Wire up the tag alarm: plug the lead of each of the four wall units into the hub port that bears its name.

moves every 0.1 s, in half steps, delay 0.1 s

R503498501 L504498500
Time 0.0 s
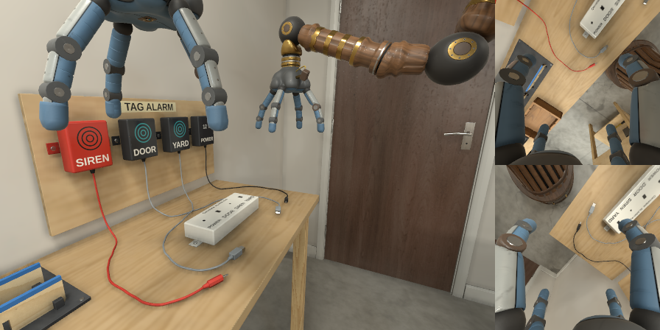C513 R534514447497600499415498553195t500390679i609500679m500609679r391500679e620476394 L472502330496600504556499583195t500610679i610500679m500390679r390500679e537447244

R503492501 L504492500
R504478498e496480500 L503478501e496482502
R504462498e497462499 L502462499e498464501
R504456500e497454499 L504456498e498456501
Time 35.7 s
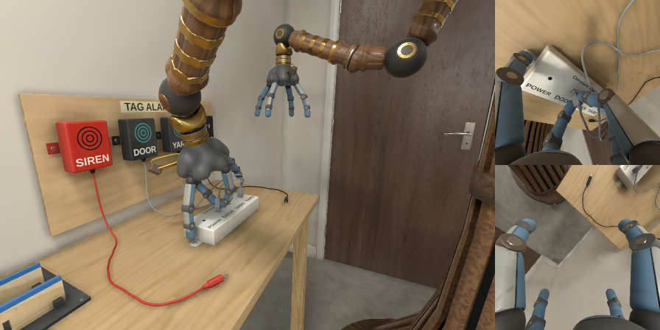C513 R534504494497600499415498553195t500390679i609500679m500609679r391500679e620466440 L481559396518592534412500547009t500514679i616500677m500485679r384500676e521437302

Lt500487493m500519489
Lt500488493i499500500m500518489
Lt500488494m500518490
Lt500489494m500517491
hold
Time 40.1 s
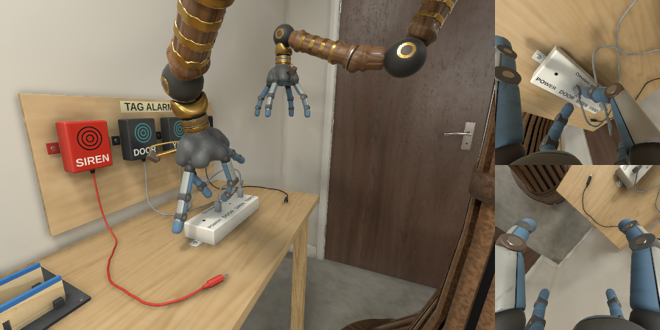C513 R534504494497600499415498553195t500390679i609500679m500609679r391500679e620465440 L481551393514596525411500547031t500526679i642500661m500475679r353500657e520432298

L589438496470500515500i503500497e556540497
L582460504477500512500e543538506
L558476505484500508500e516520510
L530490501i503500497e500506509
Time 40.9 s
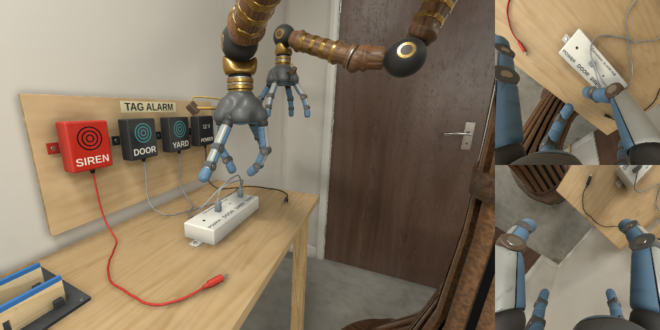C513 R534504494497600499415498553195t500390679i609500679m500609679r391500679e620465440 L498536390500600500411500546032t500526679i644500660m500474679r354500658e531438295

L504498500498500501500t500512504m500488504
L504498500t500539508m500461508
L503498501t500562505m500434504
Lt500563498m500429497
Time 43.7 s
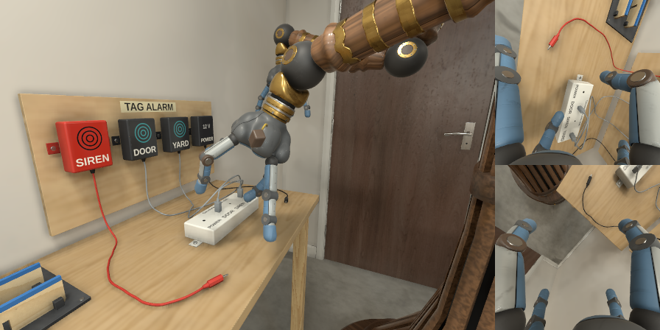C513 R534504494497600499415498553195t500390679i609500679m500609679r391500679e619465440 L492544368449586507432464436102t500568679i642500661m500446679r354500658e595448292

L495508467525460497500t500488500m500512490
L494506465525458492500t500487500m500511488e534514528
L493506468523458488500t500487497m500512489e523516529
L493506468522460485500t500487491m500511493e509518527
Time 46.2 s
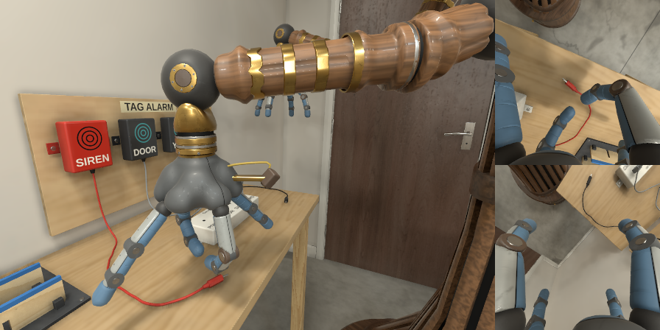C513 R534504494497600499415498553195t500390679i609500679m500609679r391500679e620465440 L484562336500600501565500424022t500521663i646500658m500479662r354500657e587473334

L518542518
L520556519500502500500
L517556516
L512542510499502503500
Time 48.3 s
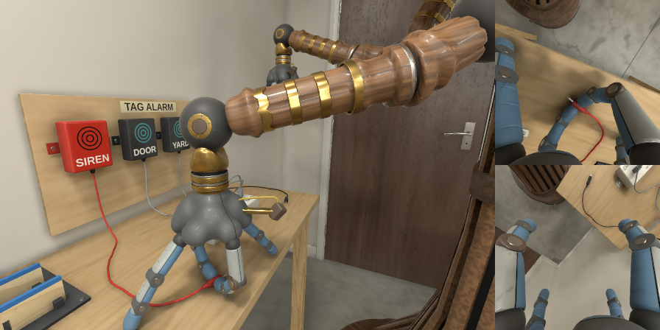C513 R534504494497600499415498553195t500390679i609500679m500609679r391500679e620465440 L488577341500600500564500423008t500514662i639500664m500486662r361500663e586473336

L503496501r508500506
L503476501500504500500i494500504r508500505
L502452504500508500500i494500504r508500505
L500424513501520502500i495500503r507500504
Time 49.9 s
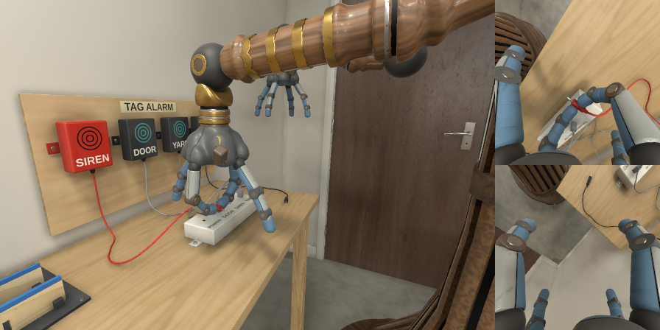C513 R534504494497600499415498553195t500390679i609500679m500609679r391500679e620465440 L485555367497600503442501418008t500514663i626500672m500486663r374500672e578465314

L503566514501520502500
L503548505
L503530501499502503500
L503520501
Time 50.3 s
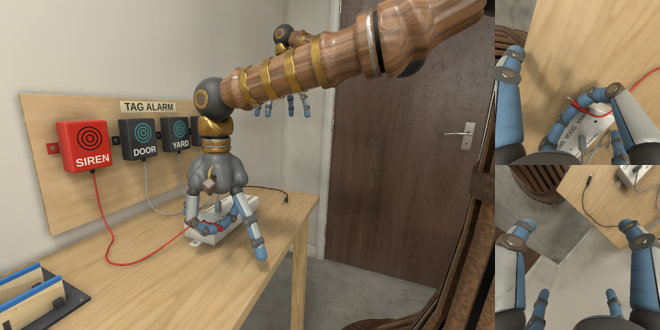C513 R534504494497600499415498553195t500390679i609500679m500609679r391500679e620465440 L485568370497600503432501427008t500514663i626500672m500486663r374500672e573466316

L501516502
L499516503
L498514505t500498499m500503498r499500500
Li502500499r497500499
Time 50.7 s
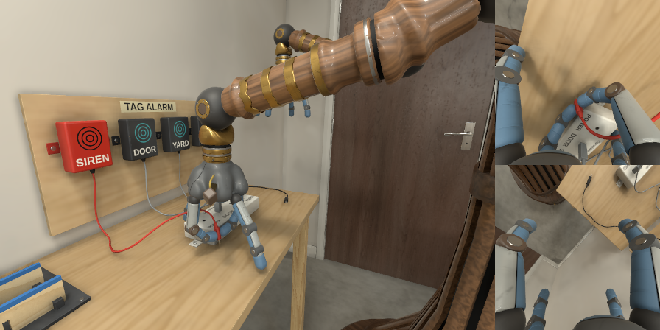C513 R534504494497600499415498553195t500390679i609500679m500609679r391500679e620465440 L485572370496600503432500427008t500514663i626500672m500486663r374500672e572467318

L500500500i504500498r496500498
Lr497500498
Li503500498r498500498
hold
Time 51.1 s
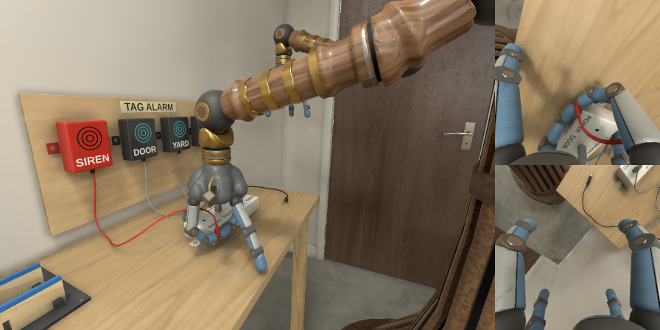C513 R534504494497600499415498553195t500390679i609500679m500609679r391500679e620465440 L484572370496600503432500427009t500514663i630500670m501485663r370500670e572467318

Lt500497497i502500499m499506496r498500499
Lt500493494i501500500m498513491r499500500
L503494501t500488490i497500502m498520484r503500502
L507478496t500486488i495500503m498523480r507500504
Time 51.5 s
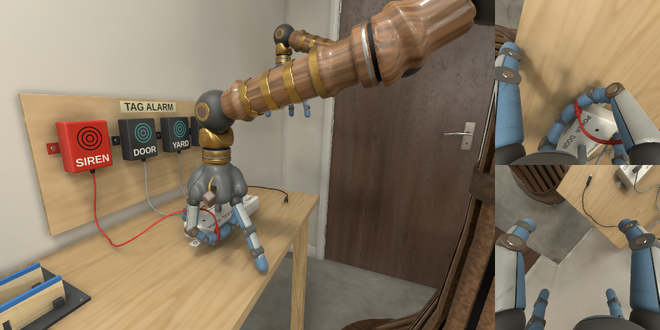C513 R534504494497600499415498553195t500390679i609500679m500609679r391500679e620465440 L484572370496600503432500427007t500513662i632500669m501486662r368500669e572467319

L510454493r507500504
L509426491t500486489i494500503m499522481r508500505
L507404496t500487490i493500504m500520483r508500504
L505392502502498499500t500486489i493500504m501522481
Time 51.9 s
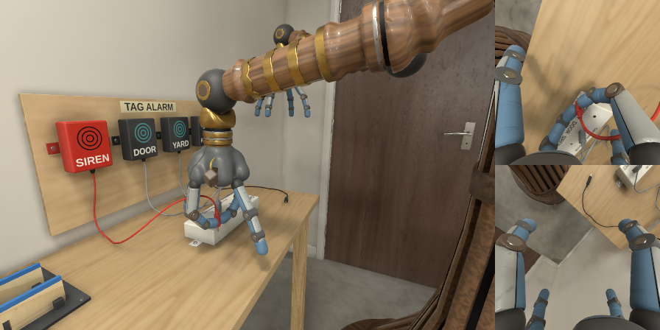C513 R534504494497600499415498553195t500390679i609500679m500609679r391500679e620465440 L485563369496600503432499427006t500513662i627500672m499487662r376500673e574465314

L505394511502492499500i494500503
L506422544499474498500r503500501
L506454580499454498500i497500501
L504480603499442498500i497500501r502500501
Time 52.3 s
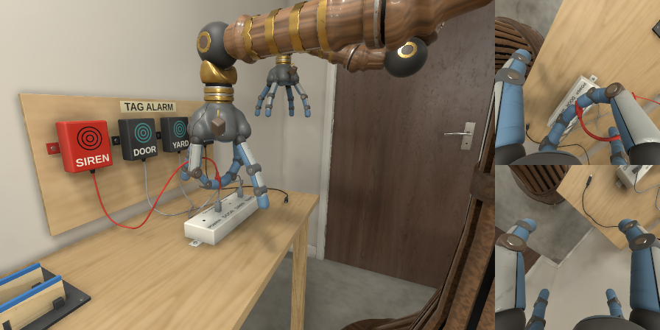C513 R534504493497600499415498553195t500390679i609500679m500609679r391500679e620465440 L486542376495600503442500418006t500513662i618500676m499487662r383500676e576464313

L506492611499438498500
L507498613500436500500
L507502606498438501500
L508524583498450501500
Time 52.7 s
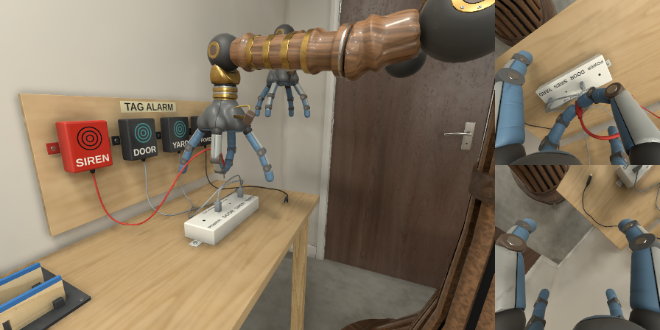C513 R534505494497600499415498553195t500390679i609500679m500609679r391500679e620465440 L487540399495600501486500401006t500513662i616500677m499487662r384500677e575473335

L506548562500466500500
L504568531501482502500
L505576511501494502500
L509564496
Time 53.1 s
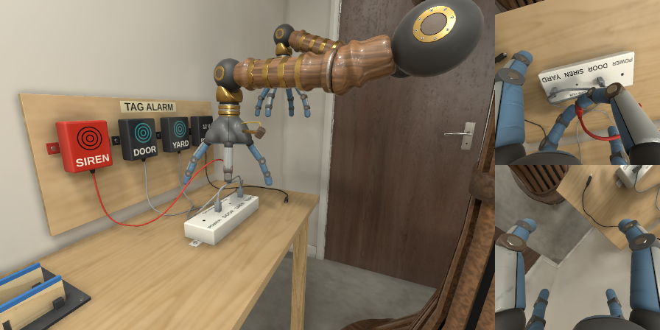C513 R534504494497600499415498553195t500390679i609500679m500609679r391500679e620466440 L487552411495600499509499400006t500513662i616500677m499487662r384500677e574476348

L512544492
L509522496
L505506497t500489491i498500501m501518486r502500501
Lt500492495i496500502m501513491r504500502
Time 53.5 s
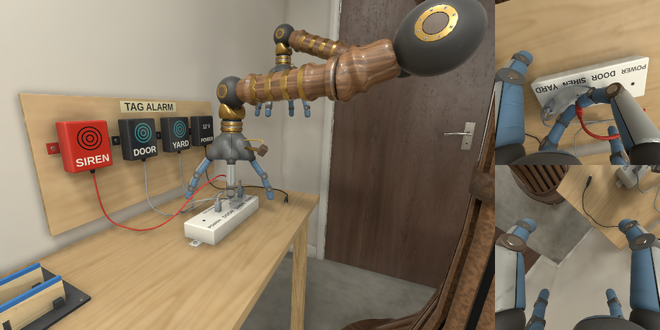C513 R534504494497600499415498553195t500390679i609500679m500609679r391500679e620466440 L489561410495600499509500400006t500513662i616500677m499487662r384500677e575476348

Lt500494496i497500501m501511493r502500501
Li499500500
Lt500493495i501500499m501511492r498500499
hold
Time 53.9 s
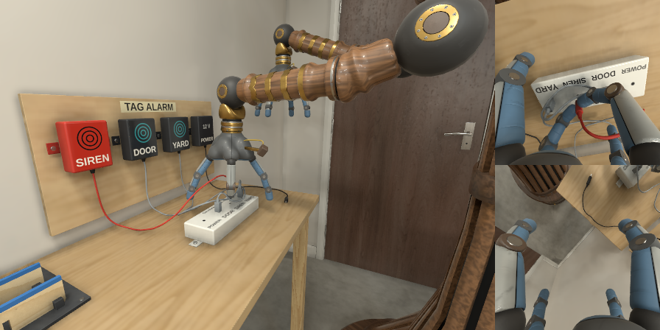C513 R534504494497600499415498553195t500390679i609500679m500609679r391500679e620466440 L489561410495600499509500400007t500513662i613500678m499487663r387500678e575476348

hold
hold
L506502499499500503500
L508504498500500504500
L506504499500500504500
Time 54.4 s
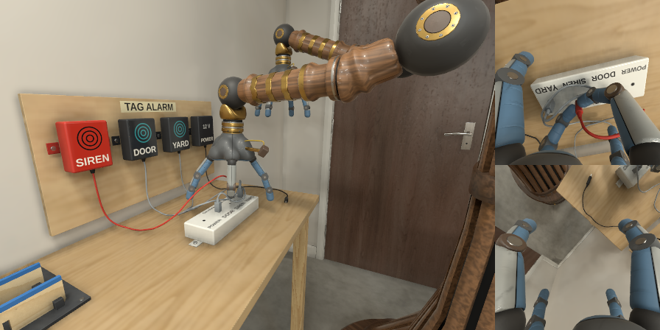C513 R534504494497600499415498553195t500390679i609500679m500609679r391500679e620466440 L489561409494600499509499400007t500513662i614500677m499487663r385500677e575476347

L504504500
L504508498
L502508499
L502504499
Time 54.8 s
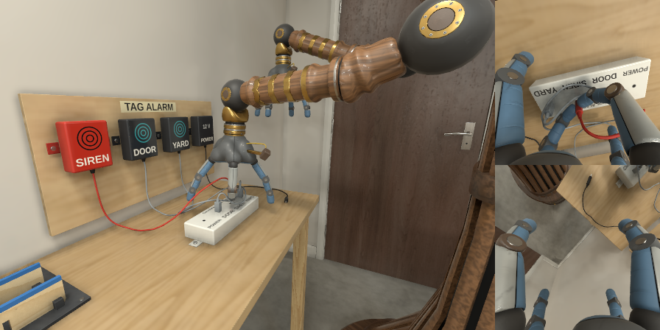C513 R534504494497600499415498553195t500390679i609500679m500609679r391500679e620466440 L489563409492600499509499400007t500513662i614500677m499487662r385500677e575476346

Li501500500m501512491
hold
Lt500491493i501500500m501515489
Lt500488491i502500499m501519485r498500499
Lt500482484i502500499m501527475r497500499
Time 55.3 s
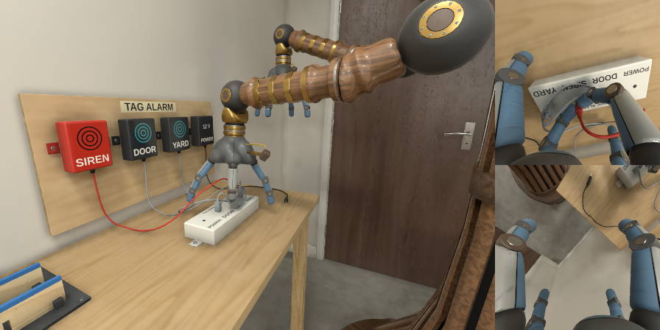C513 R534504494497600499415498553195t500390679i609500679m500609679r391500679e620465440 L489563409492600499509500400007t500513662i615500677m499487662r385500677e575476346

Lt500479481m501532469r498500499
L504504500t500478479i499500500m501533466
L504508500r501500500
L504510500
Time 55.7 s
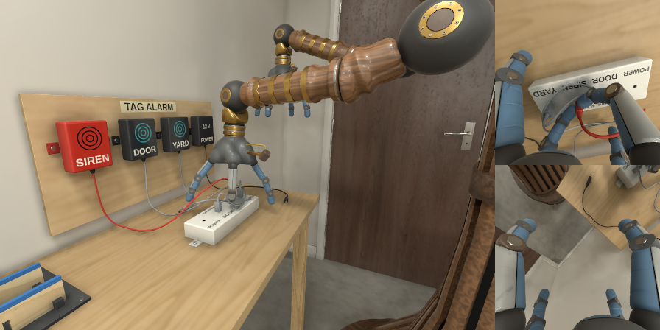C513 R534504494497600499415498553195t500390679i609500679m500609679r391500679e620465440 L489563409492600499509500400006t500512662i617500676m499486662r383500676e575476346

L504512498
L504512498
L504512500
L504516500
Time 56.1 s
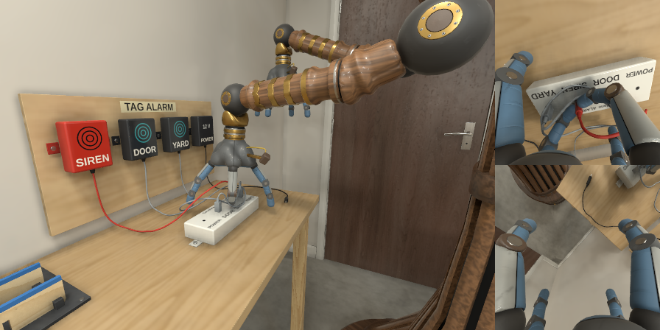C513 R534504494497600499415498553195t500390679i609500679m500609679r391500679e620465440 L489565409492600499509500400006t500512662i615500677m499486662r384500677e575476346

L504518498
L504516498
L504518500
hold
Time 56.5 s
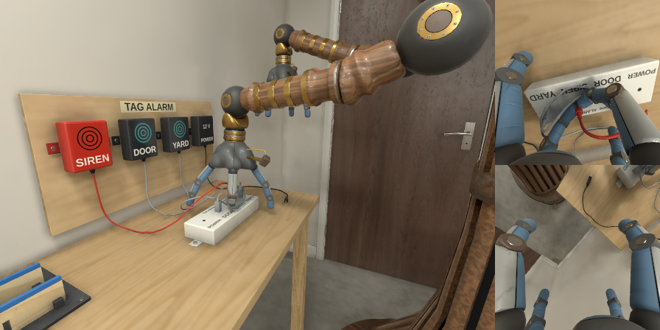C513 R534504494497600499415498553195t500390679i609500679m500609679r391500679e620465440 L489566409492600499509500400006t500512661i615500677m499486662r384500677e575476347

hold
hold
L504512498
L504506498
L504500500e495498494
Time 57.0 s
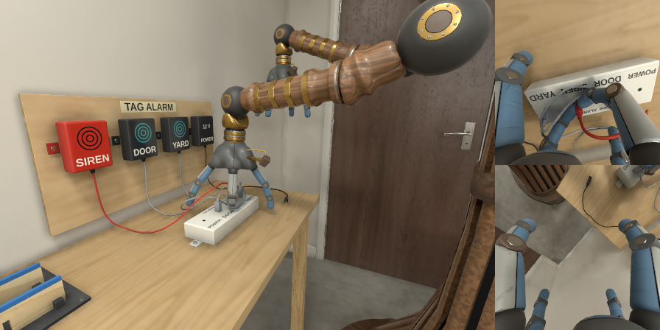C513 R534504494497600499415498553195t500390679i609500679m500609679r391500679e619465440 L489567409492600499509500400007t500512661i615500677m499486662r384500677e575476347

L504496500e495498494
L504496500
hold
hold
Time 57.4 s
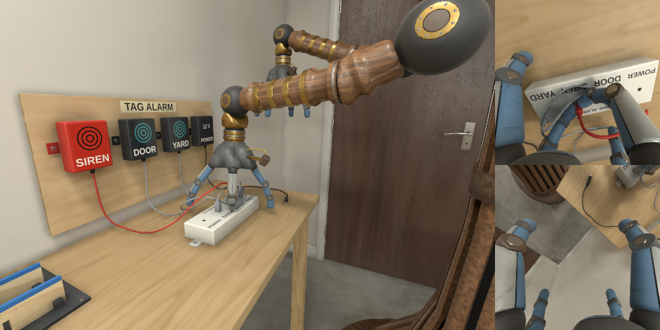C513 R534504494497600499415498553195t500390679i609500679m500609679r391500679e620466440 L489566409493600499509499400006t500512662i615500677m499486662r384500677e574476346

hold
L504496500
hold
L502498499
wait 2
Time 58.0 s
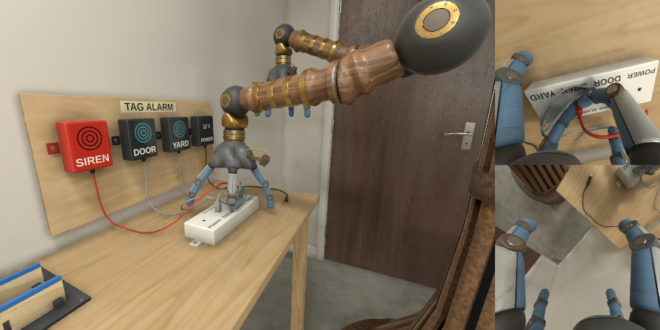C513 R534504494497600499415498553195t500390679i609500679m500609679r391500679e620466440 L489566409493600499509499400006t500512662i615500677m499486662r384500677e574476346

hold
Lr501500500
Lt500482484i506500498m501528474r495500498
Lt500494493i515500492m501513489r484500492
Lt500505500i522500487m501498499r477500487
Lt500507501i520500487m501494501r479500486
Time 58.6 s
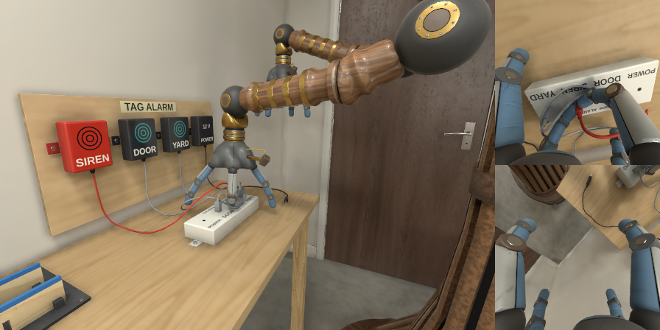C513 R534504494497600499415498553195t500390679i609500679m500609679r391500679e620465440 L489566409493600499509499400007t500513662i624500673m499487662r375500672e574476346

Lt500507502i514500490m502493501r485500489
L504498498t500506502i510500493m501494501r490500492
Lt500505502i507500495m500498501
L504498500t500506501m500498500
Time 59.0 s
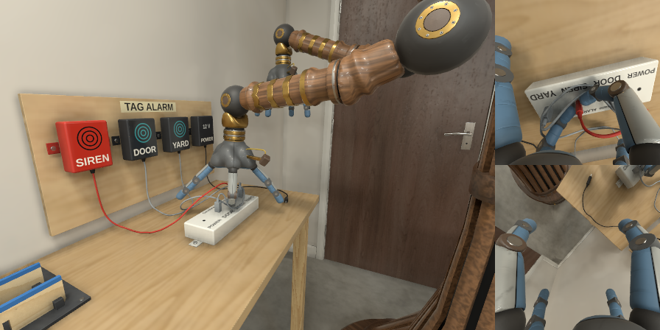C513 R534504494497600499415498553195t500390679i609500679m500609679r391500679e620465440 L489566409492600499509499400020t500519662i643500660m500480663r355500658e574476346

L507480501t500506501m500498500
L513454500502500499500
L526428503504504498500t500504501i501500499
L542410508506512499500t500501501
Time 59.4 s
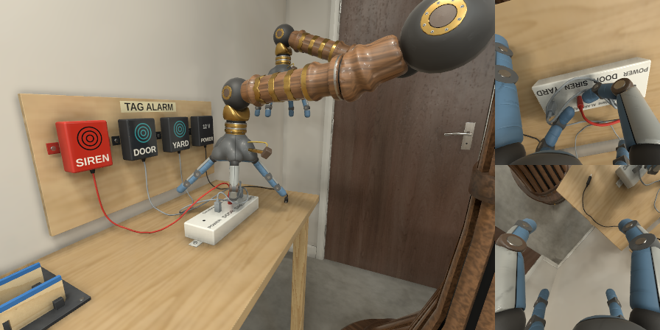C513 R534504494497600499415498553195t500390679i609500679m500609679r391500679e620465440 L490562410493600499509500400027t500525663i645500659m500478663r354500658e575475344

L549428518512526510500t500498500
L550462524518542522500m500501500
L547484528521550530500t500498498m500502499
L544492530520550532500t500495497i499500500m500507496r502500502
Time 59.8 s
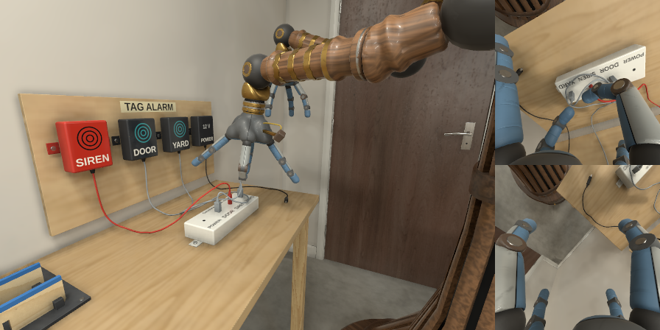C513 R534504494497600499415498553195t500390679i609500679m500609679r391500679e620465440 L500547414483598512485509402026t500524663i644500659m500478663r354500658e578471328

L545496532518550536500t500499499i502500498m500501499r500500499
L545496533512552539500t500496498i500500499m500505497r502500501
L546498535504554536500t500500502i505500496m500497503r498500498
L548500539498554532500m500497502r495500496
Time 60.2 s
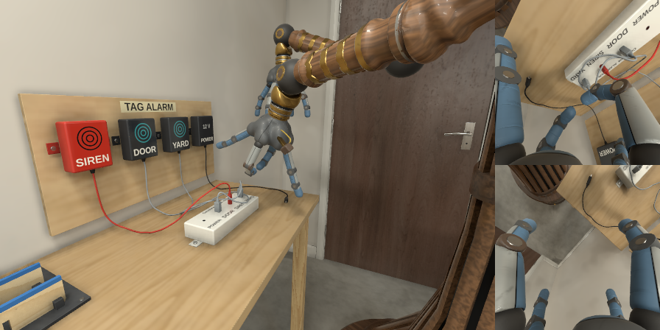C513 R534504494497600499415498553195t500390679i609500679m500609679r391500679e619465440 L508546421466589530447508416019t500521661i641500662m500482660r359500662e579463310

L548502539488554526500t500501502i503500497r495500496
L548502539478554520500i504500496r496500497
L546504540470554511500
L542506540464552500500
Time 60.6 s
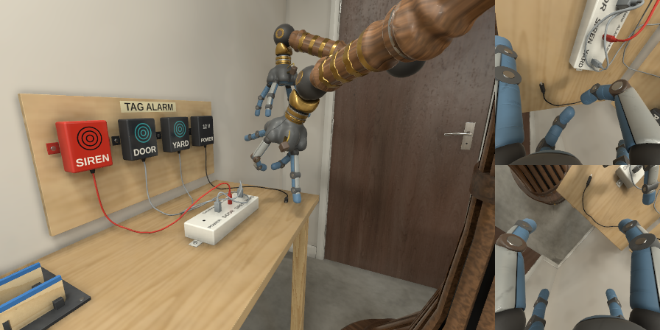C513 R534504494497600499415498553195t500390679i609500679m500609679r391500679e619465440 L518547430465587535417488445023t500521663i642500662m500479663r355500658e571460307

L538508537462548490500
L536510536460548486500
L536514536462548481500e461532593
L537522535465548479500
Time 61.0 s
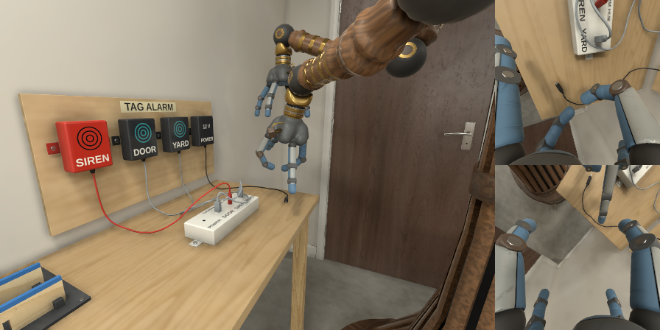C513 R534504494497600499415498553195t500390679i609500679m500609679r391500679e620465440 L526550437481596518403484484023t500521663i642500661m500479663r354500657e558466320

L536542531471544481500
L530564525479538484500
L521564516488526488500
L513548509493516495500
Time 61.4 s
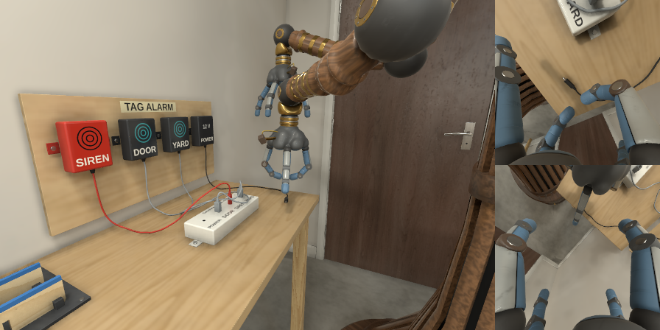C513 R534504494497600499415498553195t500390679i609500679m500609679r391500679e620465440 L533561443498600502402498517023t500521663i642500661m500479663r354500657e556472340

L507526505496508497500
hold
hold
hold
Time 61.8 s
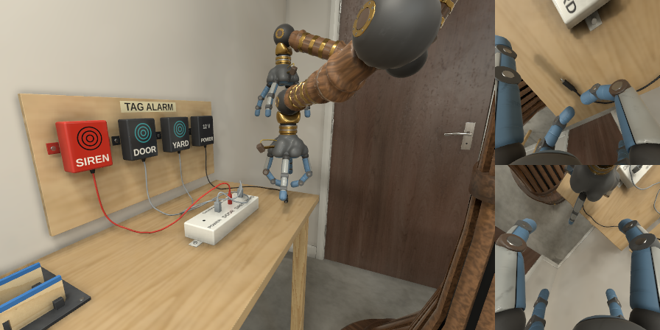C513 R534504494497600499415498553195t500390679i609500679m500609679r391500679e620465440 L534566444500600499403501523023t500521663i642500661m500479663r354500657e557473345

hold
L526502485500506500500
L549506469500512500500
L569508455501516502500
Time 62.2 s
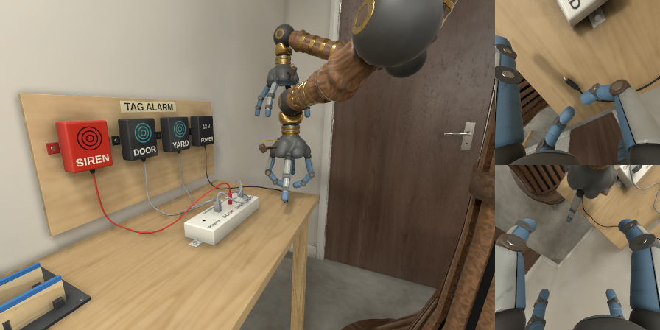C513 R534504494497600499415498553195t500390679i609500679m500609679r391500679e620465440 L538566442500600499403501526023t500521663i642500661m500479663r354500657e556473344

L577508449500518500500
L568506453500518500500
L553506467499514498500
L530504483499506498500
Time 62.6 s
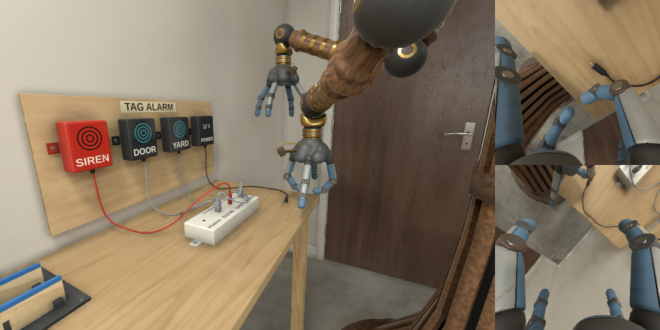C513 R534504493497600499415498553195t500390679i609500679m500609679r391500679e620465440 L551568433499600500407499536023t500521663i642500661m500479663r354500657e552469333

hold
L503498501
hold
hold
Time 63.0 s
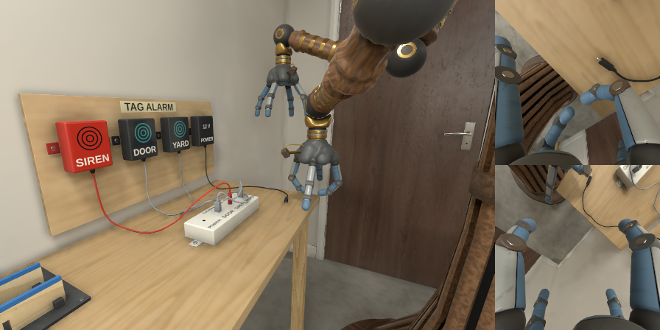C513 R534504494497600499415498553195t500390679i609500679m500609679r391500679e620465440 L554568431500600499408500539023t500521663i642500661m500479663r354500657e551468331

hold
L481498512500494500500e499504512
L457498526500486500500
L436500538500480500500
L426500543500476500500
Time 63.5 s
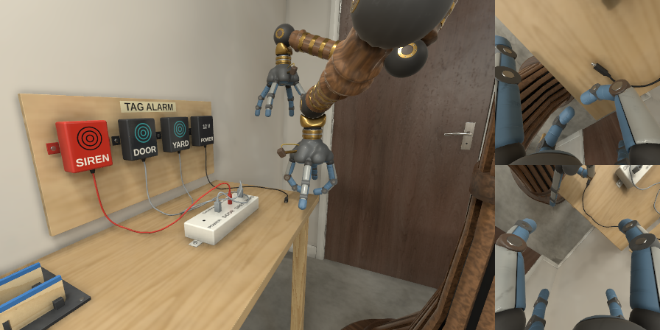C513 R534504494497600499415498553195t500390679i609500679m500609679r391500679e620465440 L549568433500600500406500534023t500521663i642500661m500479663r354500657e552469334

L436498538501480502500
L453498527501486502500
L475498512501492502500
hold
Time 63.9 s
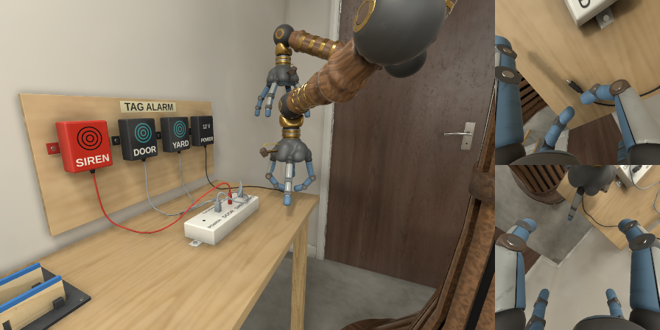C513 R534505494497600499415498553195t500390679i609500679m500609679r391500679e620465440 L535569442501600500402501520023t500521663i642500661m500479663r354500657e557473343

hold
hold
hold
hold
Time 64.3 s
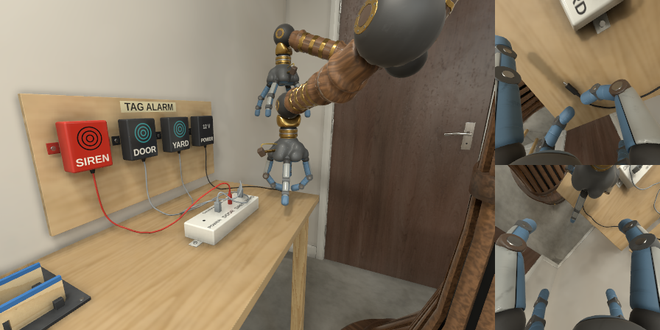C513 R534504494497600499415498553195t500390679i609500679m500609679r391500679e620465440 L534568442500600500402500519023t500521663i642500661m500479663r354500657e557473343

L500510487498498501500
L497522475498496501500
L496530473500496500500
L497532481
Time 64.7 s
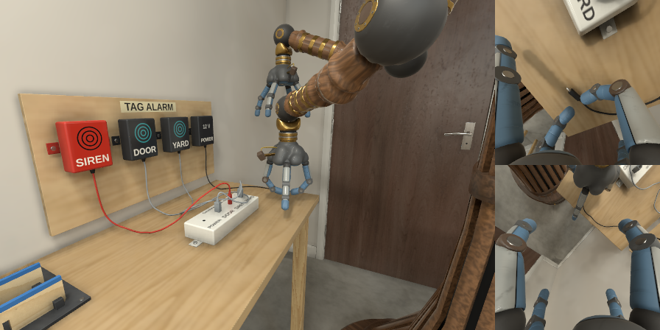C513 R534504494497600499415498553195t500390679i609500679m500609679r391500679e620465440 L533572439500600499402500517023t500521663i642500661m500479663r354500657e557473342

L502528490501498502500
L504518498
hold
hold
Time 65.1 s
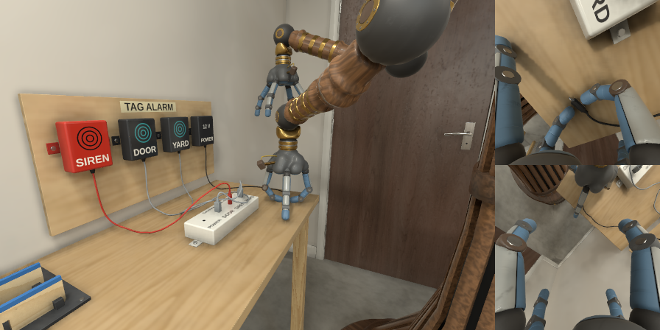C513 R534504494497600499415498553195t500390679i609500679m500609679r391500679e620465440 L533577437500600499401500516022t500521663i642500661m500479662r354500657e557473341

Lt500498500i504500496m500502500
Lt500495500m500504500
hold
Lt500495500m500505500
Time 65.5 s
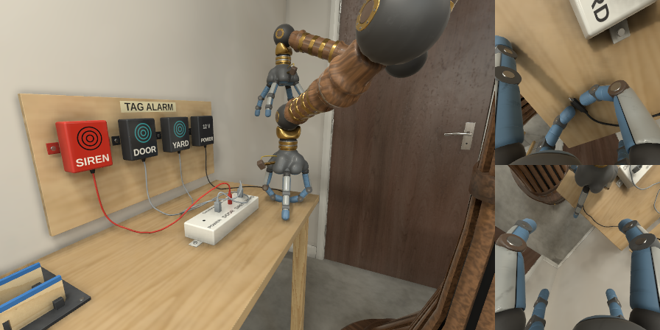C513 R534504494497600499415498553195t500390679i609500679m500609679r391500679e620465440 L533577437500600499401500516019t500519663i642500661m500480662r354500657e557473341

Lt500495500m500504500
Lt500495500m500505500
Lt500500501m500502500
Lt500499499i504500497m500503498r502500502
